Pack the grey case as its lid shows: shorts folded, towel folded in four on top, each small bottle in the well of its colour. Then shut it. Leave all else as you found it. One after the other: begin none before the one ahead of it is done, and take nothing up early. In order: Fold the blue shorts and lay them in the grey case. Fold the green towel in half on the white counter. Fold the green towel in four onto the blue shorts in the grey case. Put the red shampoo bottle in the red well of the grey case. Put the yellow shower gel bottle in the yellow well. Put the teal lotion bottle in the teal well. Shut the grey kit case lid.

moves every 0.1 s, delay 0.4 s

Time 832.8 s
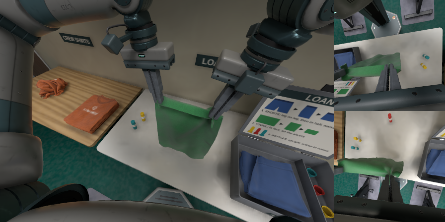C549 R536569304486599506592515463005e628518302 L493569321514599495408515537005e401516335 E507549

hold
hold
hold
hold
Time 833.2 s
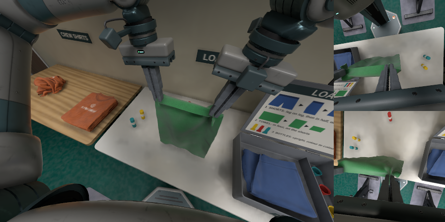C549 R536567304486599506592515463005e628517301 L493567321514599495408515537005e401515334 E507549

hold
hold
hold
hold
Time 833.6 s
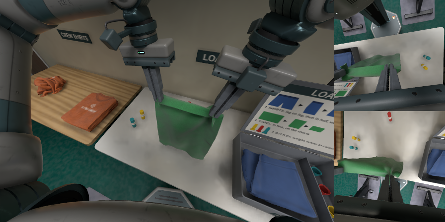C549 R536567304486599506592515463005e628517301 L493567321514599495408515537005e401515334 E507549

R501504500 L498504502
R501508501 L498509504500499501500
R502512503 L498513506
R502513503500499499500 L498514507
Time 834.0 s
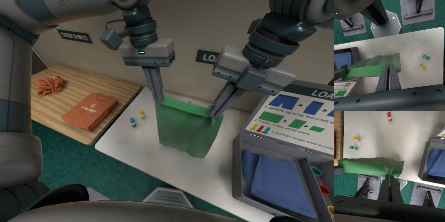C549 R536567304486599506592515463005e628517301 L493567321514599495408515537005e401515334 E507549

R503514505 L499514508
R504514506 L501514509
R505514508 L502515509
R505515508 L502515510
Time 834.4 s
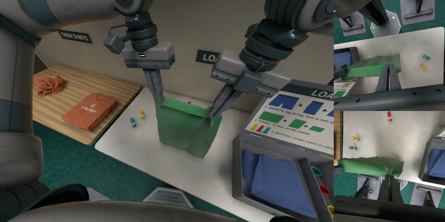C549 R536570305486599506592515463005e628519302 L493570322514599494408515536005e401516335 E507549

R506516511 L503516512
R507518513 L503518515
R508519515 L504519516
R508520515 L505520517
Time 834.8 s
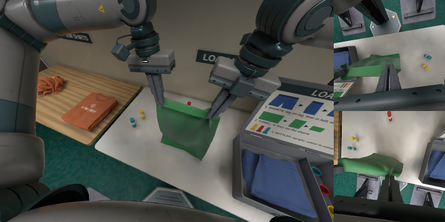C549 R537575309486599506592515464005e629524303 L494575326514599494408515536005e401521337 E507549

R509521517e506517499 L505521519
R509522519 L506523521
R510523520 L506524522
R510524520 L507525523
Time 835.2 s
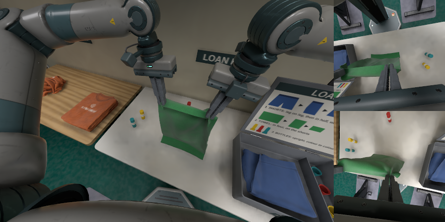C549 R539581314486599505592515464005e631530303 L496581331514599494408515537005e403525339 E507549

R511525521 L506525523
R511525521 L506525523
R511524521 L506525523
R510524521 L506525523
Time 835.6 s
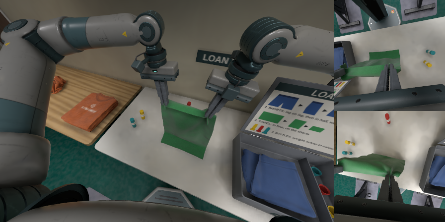C549 R541588320486599505592515464005e633535303 L499588337514599494408515536005e405529340 E507549

R510524521 L506525523
R510525521 L506525523
R511525521 L506525523
R511525521e500513500 L506525523
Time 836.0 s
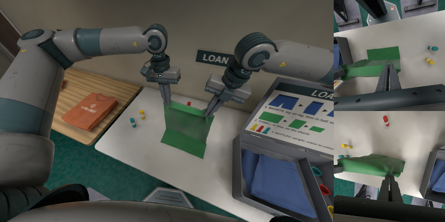C549 R545598329485599505592515464005e635544302 L502598346514599494408515537005e408537343 E507549

R511524521 L506525523
R510524521 L506525523
R510525521 L506525524
R510525522 L506525524
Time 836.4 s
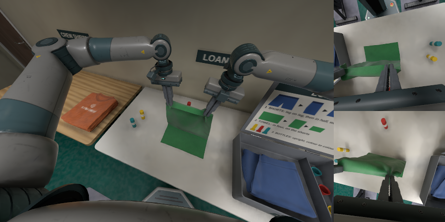C549 R548606336485599505592515464005e636550302 L505606353514599494408515537005e412542344 E507549

R511524521 L506525523
R511524521 L505525523
R511524521 L505525523
R510525521 L506524523
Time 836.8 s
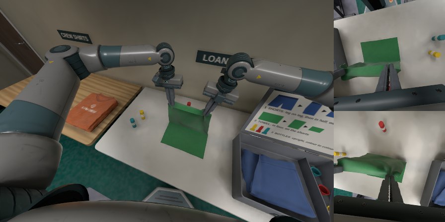C549 R551615344486599505592515464005e636555302 L508615361514599494408515536005e416548346 E507549

R510525521 L506525523
R510525521 L505525524
R511524522 L505525523
R510523520 L504524522
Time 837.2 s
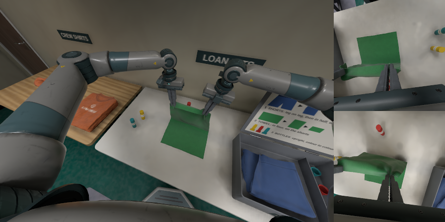C549 R553622351485599505592516464005e635558302 L511622368514599494408515537005e419552347 E507549

R508516513 L502517516
R505508506
L497503503
hold
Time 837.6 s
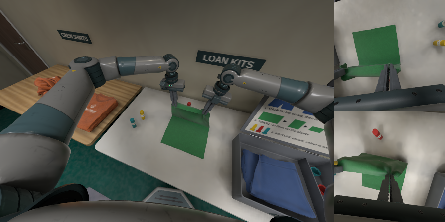C549 R557632359485599505592515464005e633564303 L514632376514599494408515537005e426558348 E507549

hold
L496500501500499501500
hold
hold
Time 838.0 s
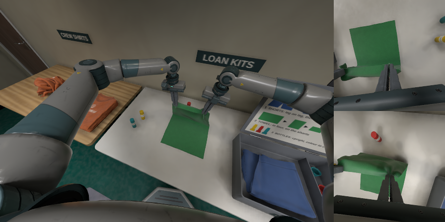C549 R558634362485599506592516464005e633565303 L515634378514599494408515537005e427559348 E507549

hold
hold
hold
hold
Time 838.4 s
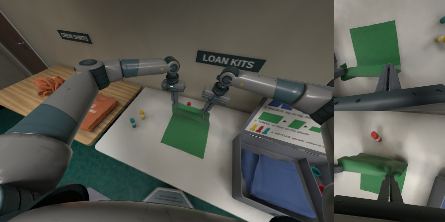C549 R558634362485599506592516464005e633565303 L515634379514599494408515536005e428559348 E507549

hold
R499504488 L495504490
R497508478 L492507480
R496511469 L490511471e486503498
R495511467e507504493 L490511470
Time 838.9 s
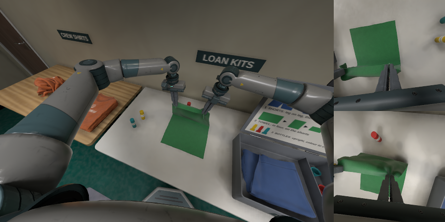C549 R558634362485599506592516464005e633565303 L515634378514599494408515536005e428559348 E507549

R495512470 L490513472
R496514473 L490514476
R496516476 L490516478
R496517476 L491517479
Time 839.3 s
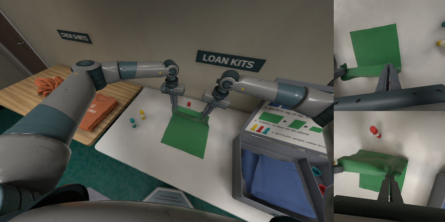C549 R556636354486599506592516464005e635566301 L513636371514599494408515536005e423559347 E507549

R495516476 L490517479
R496517476 L490517479
R496516476 L490517478
R496517477 L491517478
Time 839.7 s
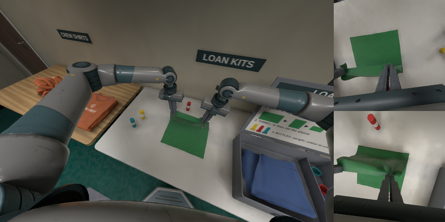C549 R554641346486599506592516464005e637568299 L511641363514599494408515536005e420562346 E507549

R496518476 L490518478
R495518476 L490519479
R495519476 L490520479
R495519477 L490520479
